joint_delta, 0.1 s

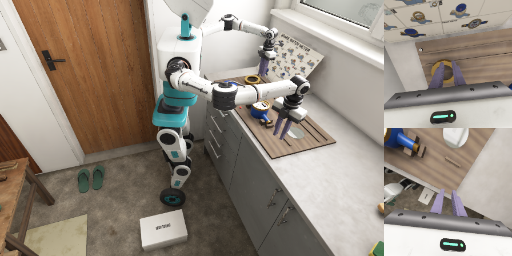R joints 108 51 -108 78 -78 89 -18, 530 -366 1025, 0 0 -100, 67 -74 0, 23. L joints 99 40 -100 75 -82 88 -123, 556 269 995, 0 -1 -100, 38 -92 1, 24. Torso joints 399. Base. Camera 179 -1122 1719, -5 74 -67, 100 8 2

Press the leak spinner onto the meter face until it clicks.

L488537500453488500418500 B500500500
